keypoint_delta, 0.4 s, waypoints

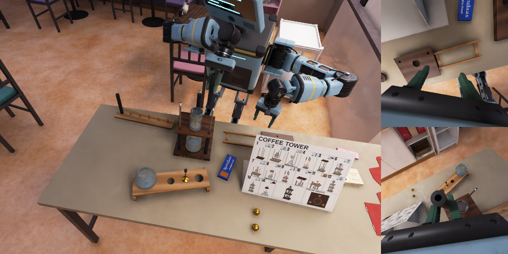R 112 537 701, -27 77 -58, -91 -1 42, 20. L 415 803 780, -1 100 -2, -78 0 62, 72. Base. Camera 993, 4 74 67, 100 -5 0

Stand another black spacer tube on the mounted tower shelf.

R517497490497500502514501492 L500500500
